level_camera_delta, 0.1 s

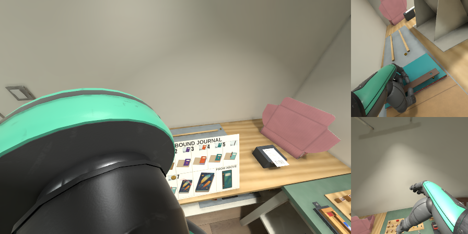R 546 -27 -248, 34 60 73, 94 -24 -24, 96, tips 15 -12 123, 21 106 124, 4 106 125, -13 107 122, -28 104 102. L -209 657 525, 1 99 -13, -98 -2 -22, 5, tips 18 -32 107, 18 -59 108, 7 -44 65, -10 -41 57, -22 -41 52. Base. Head 58 38. Camera 693, 0 62 79, 100 0 0

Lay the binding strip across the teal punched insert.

R500500500 L498503499500500502495t499497498i501505498m500500500r500500500l500500500 B500500500 E499500
